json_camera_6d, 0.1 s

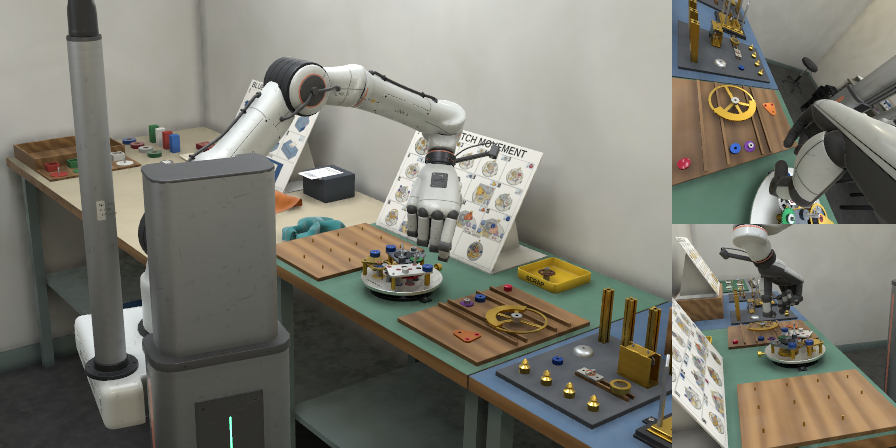R 228 70 2091, 0 94 34, -17 33 -93, 14, tips 24 41 154, 24 92 157, 9 61 105, -14 57 94, -30 55 84. Base. Camera 872, 0 -94 -34
{"arm": {"position": [0.228, 0.070, 2.091], "rotation": [0.985, 0.063, -0.161, -0.172, 0.334, -0.927], "gripper": 0.014, "thumb": [0.024, 0.041, 0.154], "index": [0.024, 0.092, 0.157], "middle": [0.009, 0.061, 0.105], "ring": [-0.014, 0.057, 0.094], "little": [-0.030, 0.055, 0.084]}, "base": [0.000, 0.000, 0.000]}

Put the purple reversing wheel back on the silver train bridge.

{"arm": {"position": [0.245, 0.085, 2.081], "rotation": [0.994, -0.038, 0.099, 0.106, 0.336, -0.936], "gripper": 0.015, "thumb": [0.024, 0.041, 0.155], "index": [0.025, 0.092, 0.156], "middle": [0.008, 0.061, 0.106], "ring": [-0.014, 0.057, 0.093], "little": [-0.030, 0.055, 0.084]}, "base": [0.000, 0.000, 0.000]}
